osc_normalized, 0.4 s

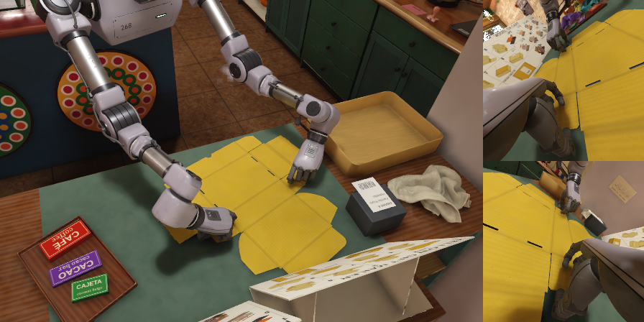R 634 -164 1, 4 8 -100, 36 93 8, 26, tips 14 17 109, 23 73 110, 5 44 74, -11 40 66, -27 37 59. L 642 164 1, 4 -7 -100, -32 94 -8, 26, tips 14 -17 109, 23 -73 109, 5 -43 75, -11 -40 66, -27 -38 60. Base. Camera 1069 -533 888, -49 49 -72, 67 74 5

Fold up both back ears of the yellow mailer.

[-0.050, 0.005, 0.003, 0.011, 0.000, 0.011, 0.77, 0.008, 0.013, -0.003, 0.000, 0.000, 0.000, 0.000, 0.000, 0.000, 0.000, 0.000, 0.000, 0.000, 0.000, 0.000, -0.065, 0.001, -0.001, -0.007, 0.009, 0.014, 0.78, 0.010, -0.011, -0.007, 0.000, 0.000, 0.000, 0.000, 0.000, 0.000, 0.000, 0.000, 0.000, 0.000, 0.000, 0.000, 0.000, 0.000, 0.000]
